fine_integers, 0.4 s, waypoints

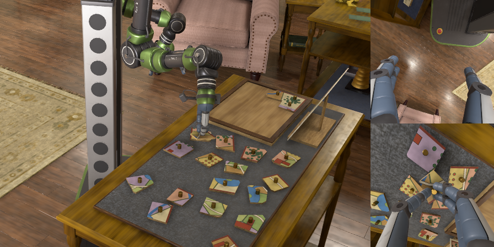R 282 -478 878, 0 -1 -100, -6 100 -1, 2, tips 0 -10 146, 12 10 147, -12 9 147. L 128 221 739, 16 0 -99, -99 0 -16, 126, tips 0 75 145, 12 -74 147, -12 -74 147. Base. Camera 217 -2001 1826, 0 85 -52, 100 3 6
28181,-47774,87767,974,-31373,164,220,0,-955,14559,1151,1017,14659,-1152,934,14672,12761,22059,73870,-21359,21384,-1733,12610,0,7518,14543,1152,-7409,14653,-1151,-7409,14653,0,0,0

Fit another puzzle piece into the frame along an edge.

37098,-32706,87775,2986,-31274,44,0,0,-631,14440,1152,853,14622,-1152,709,14552,12764,22047,73872,-21361,21385,-1735,12610,0,7519,14543,1151,-7410,14652,-1151,-7410,14652,-5,-25,-1
